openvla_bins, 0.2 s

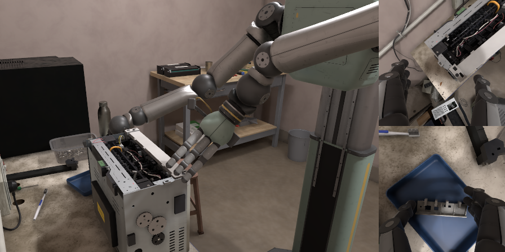R -367 191 1210, -47 82 33, -19 -45 87, 98, tips 0 -64 145, 23 52 147, 0 52 147, -23 62 146. L -8 88 735, -65 74 17, 18 -7 98, 126, tips 0 76 145, 23 -74 147, 0 -74 147, -23 -74 147. Camera 1403, 1 -93 -35

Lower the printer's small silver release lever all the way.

128 116 123 128 128 128 233 128 125 128 128 136 128 128 136 128 128 132 128 128 128 128 128 128 128 255 128 128 128 128 128 128 128 128 128 128 128 128
